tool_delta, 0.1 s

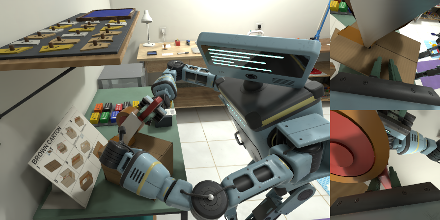R -97 427 672, -29 -24 -93, 73 57 -38, 24. L -141 594 653, 17 66 73, 97 0 -23, 20. Base. Camera 802, -2 51 86, 100 4 0

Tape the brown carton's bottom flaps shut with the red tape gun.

R495535503498500493476 L495500504500499499500 B500500500
